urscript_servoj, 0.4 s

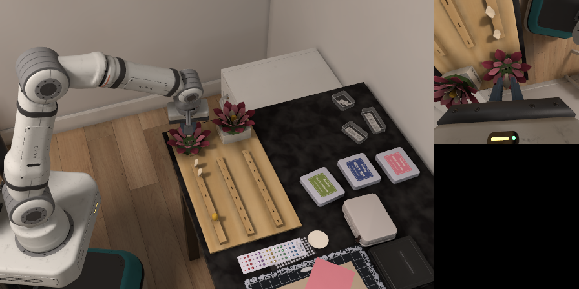R joints -31 15 109 16 54 -81, 444 293 96, -7 22 -97, -97 -23 2, 16. Torso joints 290. Base. Camera 642 -741 1258, -7 64 -76, 100 9 -2
servoj([-0.5473, 0.2595, 1.8983, 0.2802, 0.9486, -1.4161])
rq_move(218)
set_torso([0.290])
set_base([0.000, 0.000, 0.0000])

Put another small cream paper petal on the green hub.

servoj([-0.5751, 0.3273, 1.9088, 0.3337, 0.8969, -1.6235])
rq_move(224)
set_base([0.000, 0.000, -0.0001])
